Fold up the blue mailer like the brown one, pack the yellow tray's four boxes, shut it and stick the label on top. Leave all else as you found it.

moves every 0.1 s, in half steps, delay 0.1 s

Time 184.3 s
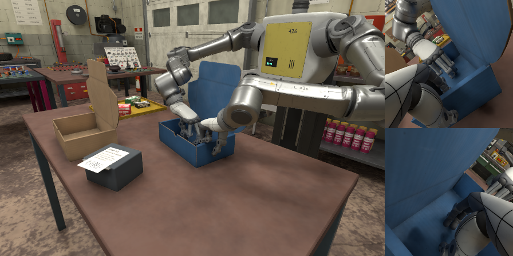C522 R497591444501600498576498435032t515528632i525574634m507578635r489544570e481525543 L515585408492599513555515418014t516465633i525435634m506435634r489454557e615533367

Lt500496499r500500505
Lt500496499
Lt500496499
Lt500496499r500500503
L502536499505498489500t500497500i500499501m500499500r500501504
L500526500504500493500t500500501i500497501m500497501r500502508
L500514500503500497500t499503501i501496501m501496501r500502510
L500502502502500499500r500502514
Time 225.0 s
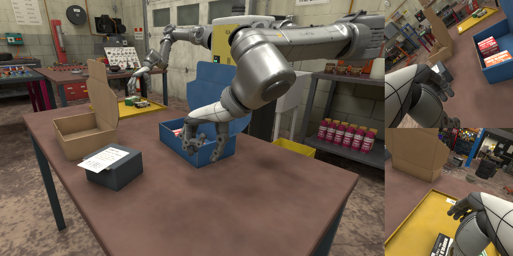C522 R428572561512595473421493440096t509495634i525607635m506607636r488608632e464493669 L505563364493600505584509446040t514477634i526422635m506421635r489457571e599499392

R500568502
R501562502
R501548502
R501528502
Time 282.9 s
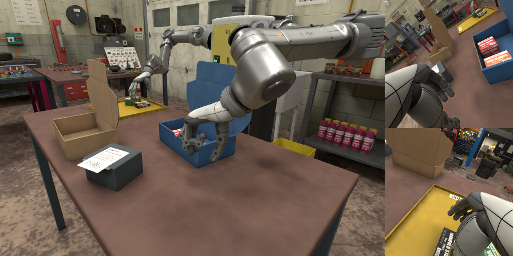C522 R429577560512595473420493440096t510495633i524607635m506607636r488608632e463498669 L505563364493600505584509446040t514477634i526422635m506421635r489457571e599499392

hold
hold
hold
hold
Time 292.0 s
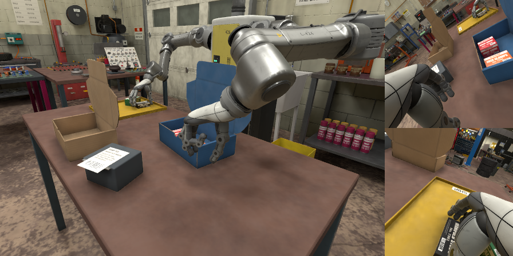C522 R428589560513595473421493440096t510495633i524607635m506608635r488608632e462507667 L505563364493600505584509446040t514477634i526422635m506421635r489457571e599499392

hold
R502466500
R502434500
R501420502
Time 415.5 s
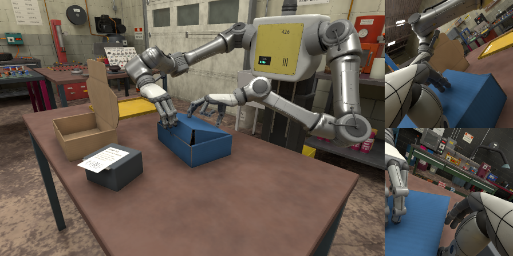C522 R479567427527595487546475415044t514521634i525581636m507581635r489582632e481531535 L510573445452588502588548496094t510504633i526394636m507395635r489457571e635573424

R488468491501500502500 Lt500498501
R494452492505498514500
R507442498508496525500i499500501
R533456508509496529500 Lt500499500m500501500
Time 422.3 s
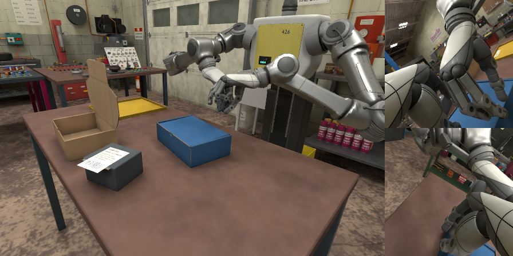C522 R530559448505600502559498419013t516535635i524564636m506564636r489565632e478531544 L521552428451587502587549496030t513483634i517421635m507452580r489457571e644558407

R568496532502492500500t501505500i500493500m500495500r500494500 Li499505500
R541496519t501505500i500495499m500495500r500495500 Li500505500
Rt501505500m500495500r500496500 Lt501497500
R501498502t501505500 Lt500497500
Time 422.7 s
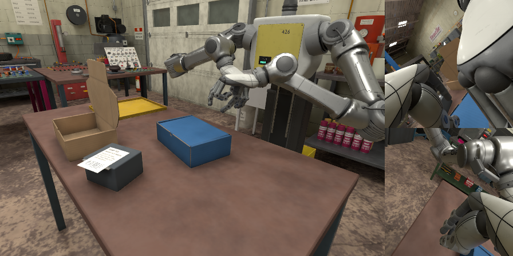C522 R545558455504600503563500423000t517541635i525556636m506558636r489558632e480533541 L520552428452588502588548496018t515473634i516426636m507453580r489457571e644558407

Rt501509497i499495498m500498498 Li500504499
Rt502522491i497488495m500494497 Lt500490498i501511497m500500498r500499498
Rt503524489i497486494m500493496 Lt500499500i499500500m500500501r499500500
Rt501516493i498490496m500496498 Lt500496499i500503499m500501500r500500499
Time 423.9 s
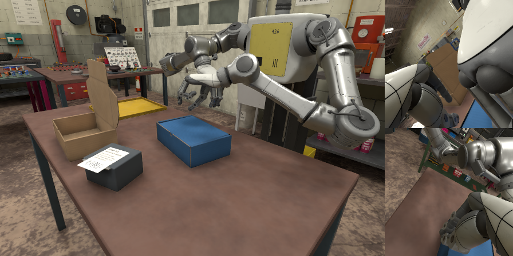C522 R518558456505600503548500412000t517543634i525553635m507554635r489556632e470533554 L489553435454588511586548480013t515470634i517429635m507453580r489457571e607558392

B539506439
B532505451
B522504466
B511501484
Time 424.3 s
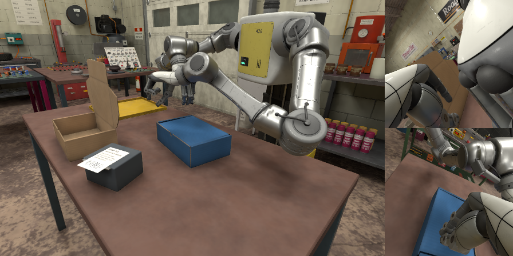C522 R494558463505600502532500405000t517542634i525553635m507554635r489556632e464533568 L462553447457588519581547465013t515470634i517429635m507453580r489457571e570558383

hold
Rt501503499
Ri500502500
hold
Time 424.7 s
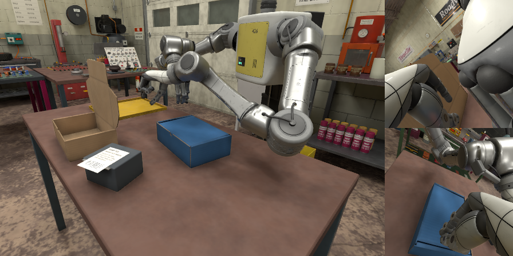C522 R491558465505600501529500404000t517542634i525553635m507554635r489556632e463533570 L458552450457588520580548463013t515470634i517429635m507453580r489457571e564558383

hold
Ri501502500
Ri501502500
Ri501502500
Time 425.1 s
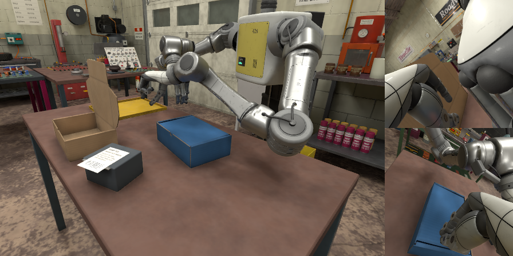C522 R491558465505600502529500404000t517542634i524553635m507554635r489556632e463533570 L458553450457588520580548463013t515470634i517429635m507453580r489457571e564558383

hold
hold
L500502469503500505500
L499508432506502510500
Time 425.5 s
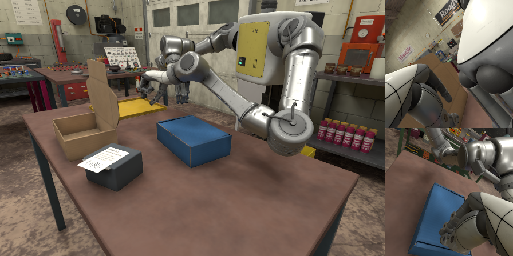C522 R491558465505600501529500404000t517542634i525552635m507554635r489556632e463533570 L458553450457588520580548463013t515470634i517429635m507453580r489457571e564558383

L498514394506502516500
L496518375508502518500
Ri501503500 L494518367510502519500
L493516370510502519500
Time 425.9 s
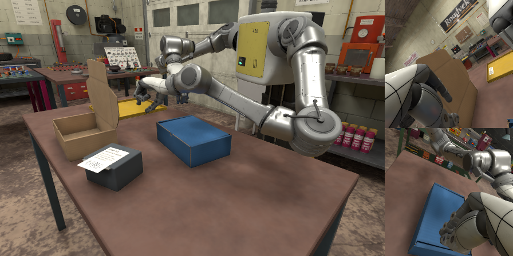C522 R491558465505600501529500404000t517542634i525552635m507554635r489556632e463533570 L457555430449582525574557464013t515470634i517429635m507453580r489457571e578552374

R501498502 L496514394508502517500
R503498503 L496508418507500514500
L496506435505500512500
Rt501503499 L495508431504500509500e465354460
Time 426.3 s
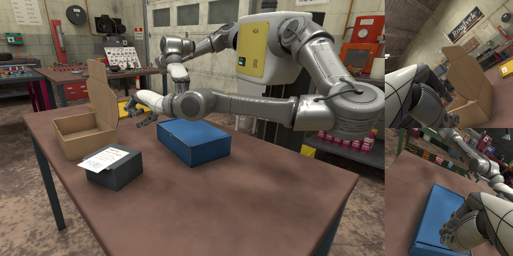C522 R491558465505600501529500404000t517542634i525553635m507554635r489556632e463533570 L455558407440574531566567467013t515470634i517429635m507453580r489457571e586533363

L494510400507498514500e458388477
R501500502 L497514380508502517500
L497520371510504519500
L497520373510504519500
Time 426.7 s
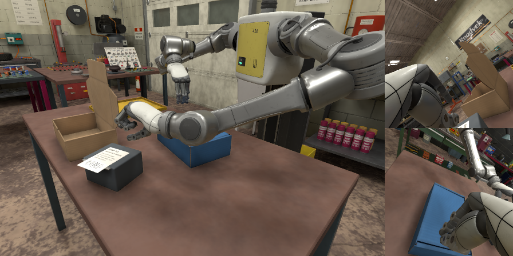C522 R491558465505600501529500404000t517542634i525553635m507554635r489556632e463533570 L453560387433566534559575471013t515470634i517429635m507453580r489457571e580510357

L496518394508502517500
L495512420505502512500
L498506458502500507500
hold
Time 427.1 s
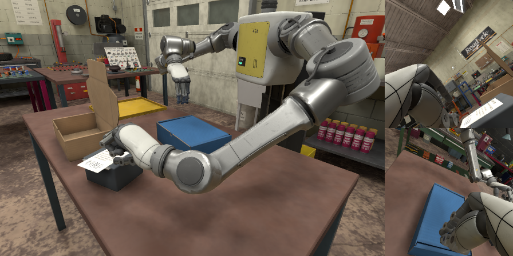C522 R491558465505600502529500404000t517542634i525553635m507554635r489556632e463533570 L452563363427556539549583474013t515470634i517429635m507453580r489457571e571515360

L501500504
hold
hold
hold
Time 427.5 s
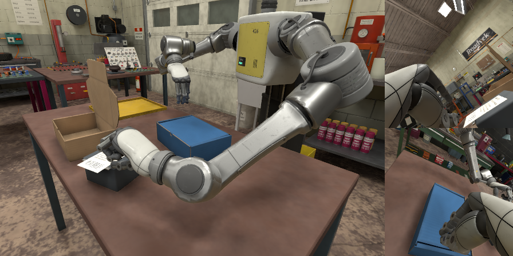C522 R491558465505600501529500404000t517542634i525553635m507554635r489556632e463533570 L452564361426555539548584474013t515470634i517429635m507453580r489457571e571517360

L501498504
R501498504 L500496506
hold
hold
hold
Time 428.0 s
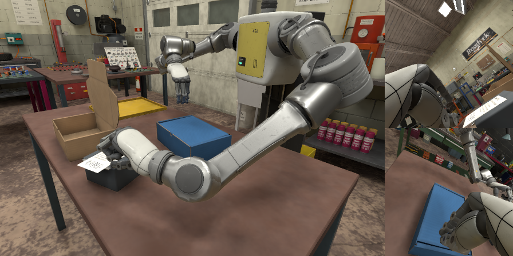C522 R491558465505600501529500404000t517542634i525553635m507554635r489556632e463533570 L451564362426555539548584474013t515470634i517429635m507453580r489457571e571517360

L499508504
L495520505
L490532506
L488538505
L483538508500502500500
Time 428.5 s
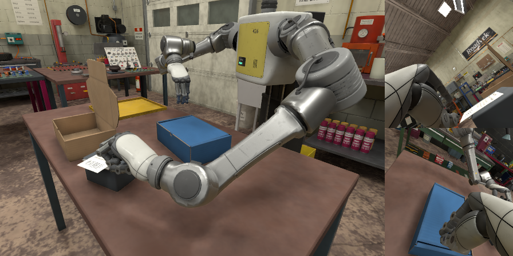C522 R491558465505600502529500404000t517542634i525553635m507554635r489556632e463533570 L450568362426555539548584474013t515470634i517429635m507453580r489457571e568520362

L479534511
L471522517500500500500e457524522
L466510522e460516521
L468500521e465512518
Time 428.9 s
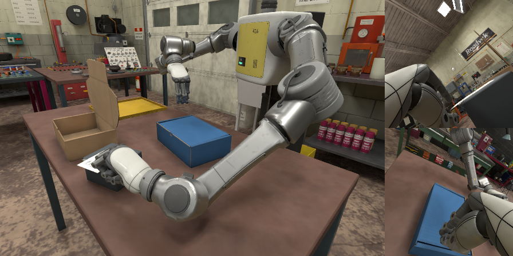C522 R491558465505600502529500404000t517542634i525553635m507554635r489556632e463533570 L445576364426554540548584474013t515470634i517429635m507453580r489457571e561526366

L475498516e473510516
L489498512
hold
L501496502
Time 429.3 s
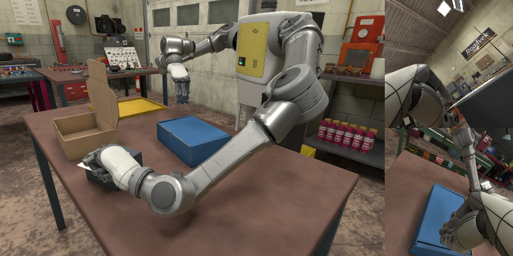C522 R491558465505600502529500404000t517542634i525553635m507554635r489556632e463533570 L440576367426554540548584474013t515470634i517429635m507453580r489457571e556528368

L501496502
hold
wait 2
L504496501
hold
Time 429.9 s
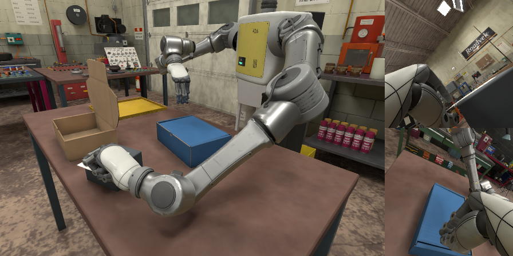C522 R491558465505600502529500404000t517542634i525553635m507554635r489556632e463533570 L440576367426555540548584474013t515470634i517429635m507453580r489457571e557528368

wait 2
Lt501496500i500503500
Lt501495500i500504500
Lt501495500i500504500
Lt501496500i500505500
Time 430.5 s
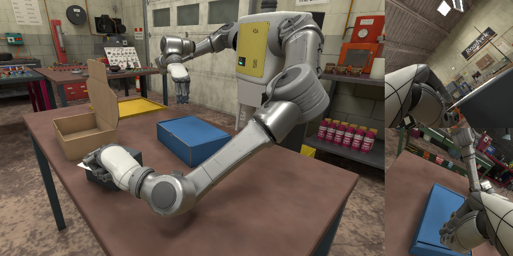C522 R491558465505600502529500404000t517542634i525553635m507554635r489556632e463533570 L440576367426555540548584474009t516467634i517431635m507453580r489457571e557527368

Lt500496500i500505500
Lt501496500i501505500
Lt501496500i501505500
Lt501496500i501505500
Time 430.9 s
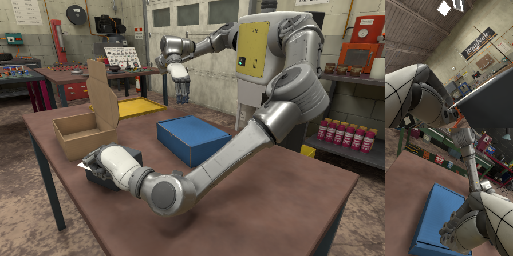C522 R491558465505600502529500404000t517542634i525553635m507554635r489556632e463533570 L440576367426555540548584474002t516463634i517437636m507453580r489457571e557527368

Lt500496500i500505500
Lt500496500i500505500
Lt501496500i500500499
Lt500494498i501508497
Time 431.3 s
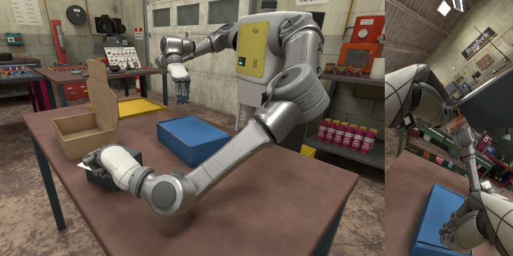C522 R491558465505600502529500404000t517542634i525553635m507554635r489556632e463533570 L440576367426554540548584474000t517459634i517441636m507453580r489457571e557527368

Lt502481492i504523490m500500497r500500497
Lt503470484i507536481
L503492505t504467482i508539477m500500496r500500497
L506484508t503469483m500500497r500500497
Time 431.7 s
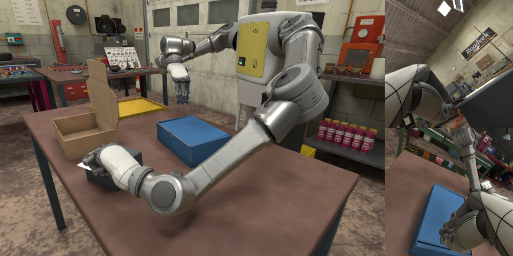C522 R491558465505600502529500404000t517542634i525553635m507554635r489556632e463533570 L440576367426554540548584474000t518454633i519442636m507453578r489456569e557527368

L510476509t503470483m500500497r500500497
L512470511t503470483m500500497r500500497
L511468513t503470484m500500497r500499497
L509468515t503470484m500500497r500499497
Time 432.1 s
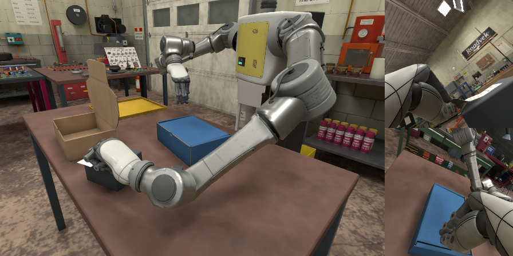C522 R491558465505600502529500404000t517542634i525553635m507554635r489556632e463533570 L440572367426555539548584474000t518452632i518443636m507453574r489456566e559524366

L506470510t503471484m500500497r500499497
L504472509t503470484i508538477m500500497r500499497
L504466509t503470484m500500497
L504454509t503470484m500499498r500499498
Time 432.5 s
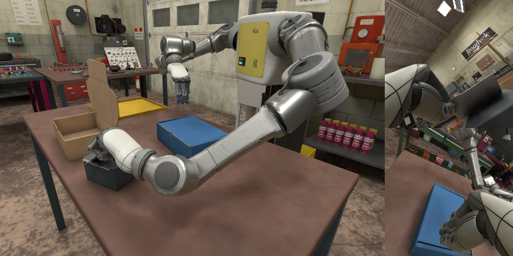C522 R491558465505600502529500404000t517542634i525553635m507554635r489556632e463533570 L441566369426555540548584474000t518452632i518443635m507452570r489455562e563520363

R501498502i500502500 L504442507t503471484m500499498r500499499
L504432507t502471484e511458488
L504432507t502471484i508538476
L504444507t502471484
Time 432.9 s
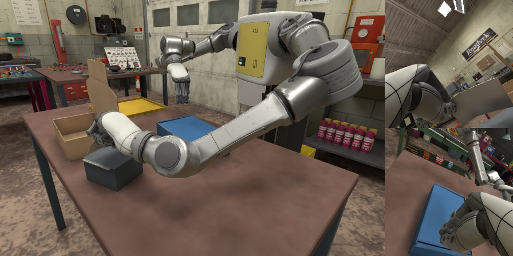C522 R491558465505600502529500404000t517542634i525553635m507554635r489556632e463533570 L442555370426555540548584474000t518453632i518443635m507451568r489454560e567513360

L505460505t502471484
L503480503t502471484
Ri501503500 Lt502470484
Ri501503500 Lt502471484
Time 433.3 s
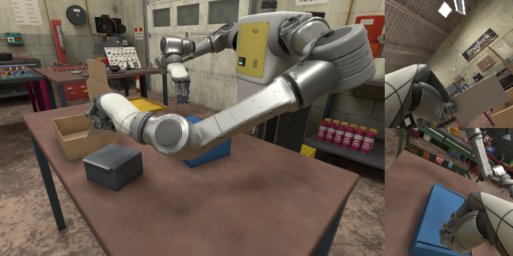C522 R491558465505600502529500404000t517542634i525553635m507554635r489556632e463533570 L443547371426555540548584474000t518453632i518443635m507451568r489454560e569508359

Ri501503500 Lt502471484
Ri501503500 L512498517500504500500t502471484
Ri501503500 L531496541500510500500t502471484
L553496567500516500500t502471484
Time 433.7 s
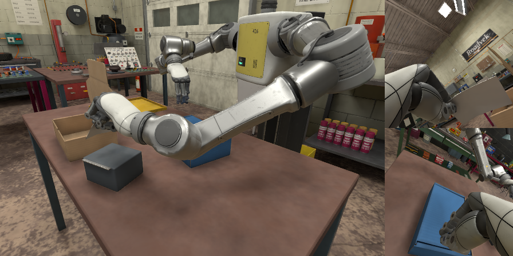C522 R491558465505600502529500404000t517542634i525553635m507554635r489556632e463533570 L443547372427555541548584474000t518453632i518443635m507451568r489454560e569508359

L573496588500524500500t502471484
L584496602500528500500t502471484e539478491
Ri500503500 L585498606500528500500t502471484e531476493
L585496606502530500500t502471484
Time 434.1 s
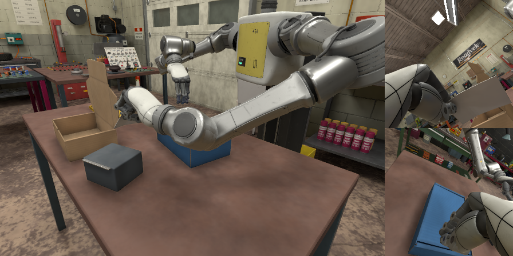C522 R491558465505600502529500404000t517542634i525553635m507554635r489556632e463533570 L457547389433555550544584467000t518453632i518443635m507451568r489454560e578505357

L585496606502530500500t502471484
L585498606500530500500t502471485i508538476
L585498606500530500500t502471485
L578514600500528500500t502471485
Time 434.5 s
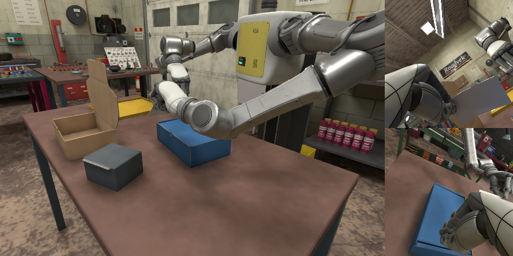C522 R491558465505600502529500404000t517542634i525553635m507554635r489556632e463533570 L475547411444554562536584459000t518453632i518443635m507451568r489454560e586501356

L567544585500522498500t502471485
Rt501502499i501503500 L547566559502516499500t502471485e483538504
Ri501503500 L523578531t502471485e474546506
R502500499i501503500 L507568506t502471485
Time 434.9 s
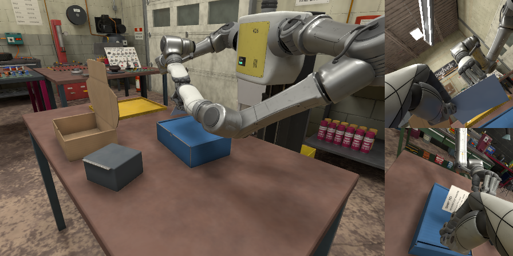C522 R491558465505600501529500404000t517542634i525553635m507554635r489556632e463533570 L489555428454554570530584455000t518453632i518444635m507451568r489454560e587505356

R508502492i501503500 L508548494t502471485
R514506485i501503500 L511528488t502471485
R518508480i501503500 L511520488t502471485
R518510476i501503500 L509516490t502471485
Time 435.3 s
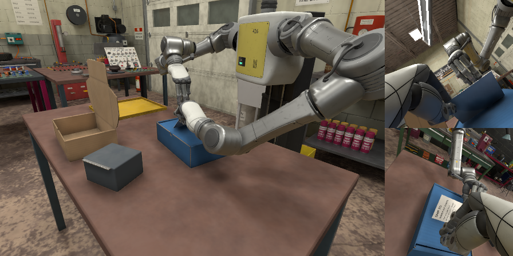C522 R492559463505600502529500404000t517542634i525553635m507554635r489556632e464534568 L490566427455554571529584455000t518453632i518444635m507451568r489454560e585511357

R517510475 L508512492t501471485
R516508477t501503499 L506506493t501471485
R515506481500498500500i500503500 L506502493t501471485
R511504488 Lt501471485
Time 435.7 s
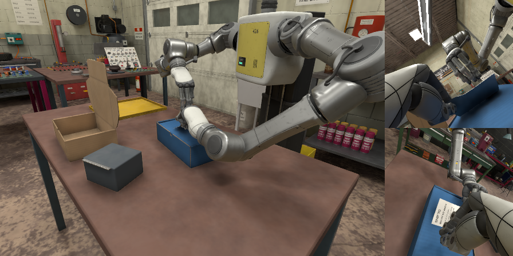C522 R496561457505600502529500404000t517542634i525553635m507554635r489556632e464536562 L492569425455554571529584455000t518453632i518444635m507451568r489454560e585512357

Lt501471485
Ri501502500 Lt501471485
Lt501471485
Lt501471485i508539475
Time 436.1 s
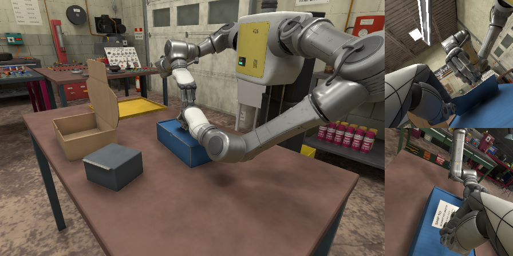C522 R497562456505600502530500405000t517542634i525553635m507554635r489556632e465536560 L492569424455554571529584455000t518453632i518444635m507451568r489454560e586512357

R508498492 Lt501471485
R518500471 Lt501471485
R527508451 Lt501471485
R535516437 L502498500t501471485
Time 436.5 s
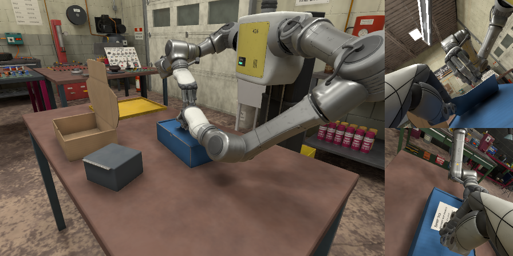C522 R498562453505600502530500405000t517542634i525552635m507554635r489556632e465537556 L492569424455554571529584454000t518453632i518444635m507451568r489454560e586512357

R530526446 Lt501471485
R518540471 Lt501471485
R505542495 Lt501471485
R501530504 Lt501471485
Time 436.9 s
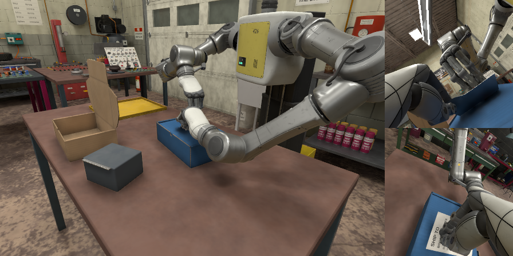C522 R504568442505600502530501405000t517542634i525552635m507554635r489556632e468540546 L492569424455554571529584455000t518453632i518444635m507451568r489454560e586512357

R501516504 Lt501472485
R501514502 Lt501472485
R502514500 Lt501472485
R501518502 Lt501471485
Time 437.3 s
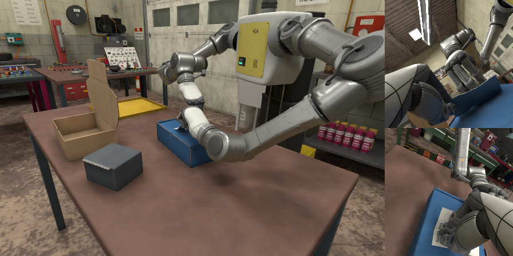C522 R504573442505600502530500405000t517542634i525552635m507553635r489555631e469543547 L492569424455554571529584454000t518453632i518444635m507451568r489454560e586512357

R499520504t503517494i499496497m500497498 Lt501471485
Rt506531486i497489493m499493496 Lt501471485
R500520502t508538481i496484490m499491495 Lt501471485
Lt501472485
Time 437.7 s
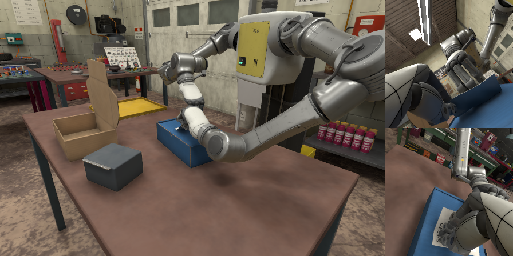C522 R504573442505600502530500405000t517543633i526551635m506552634r489555631e469543547 L492569424455554571529584454000t518453633i518444635m507451568r489454560e586512357

Ri494485491 Lt501472486
Rt506528486i495482492m500496498r500497500 Lt500485494i504521490
Rt506528486i497484493r500501500 Lt500499500i500500501
Rt503530485i496483492r500501500 Lt500501500i500499500
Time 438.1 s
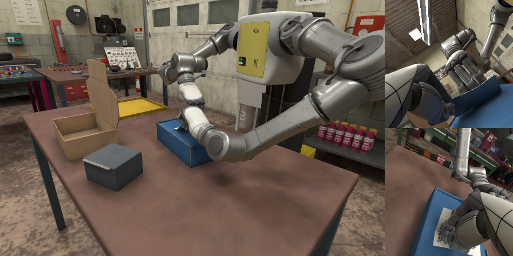C522 R504573442505600501531500405000t518547633i524553634m506549633r489555631e470543547 L492569424455554571529584454000t518454633i518444635m507451568r489454560e586512357

Rt504531484
Rt504532484i495483491m499495497 Li500500499
Rt504532483 Lt500501500i500499500
Rt504533482 Lt499505500i500495500m500500501
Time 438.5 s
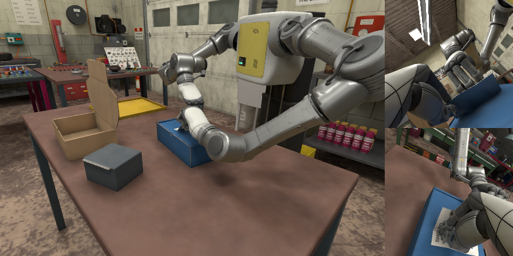C522 R503573442505600501530499405000t518547633i526552634m506550633r489555631e470543547 L492569424455554571529584455000t518455633i518441636m507451567r489454560e586512357

Rt504533482i494482491 Lt498512500i499490499m500500502r500502505
Rt504533481 Lt498515501m500501508r500501506
R503520503t504533481 Lt498514501i499494500m500501505r500500507
Rt504533482i494480490r500498500 Lt498511501m500501508r500501506
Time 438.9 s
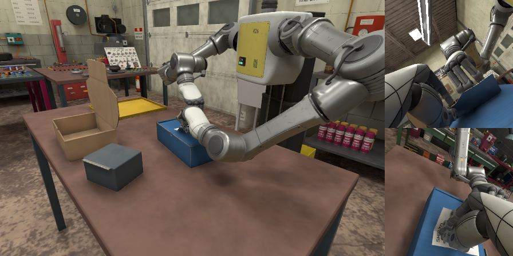C522 R503573442505600501530499405000t518548633i525553635m505548632r489555631e470543547 L492569424455554571529584454006t516465633i517434635m507452570r489455564e586512357

Rt503528486i495481491m501498498r500496500 Lm500500506r500501505
Rt502523489i495484493m501499499
Rt503517493i496488495m501501501 Lt500500501r500501502
Rt502511496i497492497m500503502 Lt500498501m500500501
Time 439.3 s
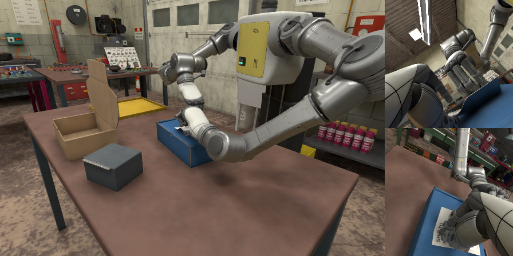C522 R503573442505600501530499405000t518547633i526552635m506548632r489552631e470543547 L492569424455554571529584455017t514475634i517431635m507453579r489456570e586512357

Rt500506498i497496498m500504502 Lt500497501
Rt500504499 Lt501496500
Rt500504499i498499499r500504500 Lt501496500
Rt500506498i498497498m500502501
